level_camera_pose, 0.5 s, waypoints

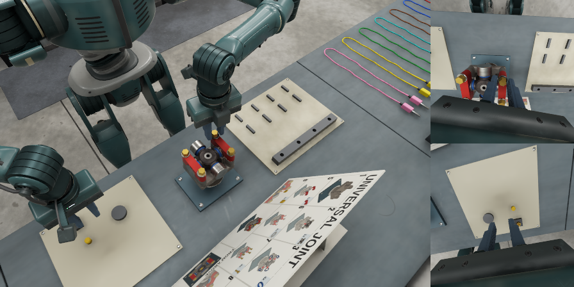R -270 599 209, 0 100 -1, -78 0 -63, 27. L 3 561 407, 1 100 0, 89 -1 46, 22. Base. Camera 716, 1 83 55, 100 -1 0
R432650302500600499422500437027 L501640352501600500589499546022 B500500500

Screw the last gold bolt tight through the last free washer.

L501640352501600499490501600022
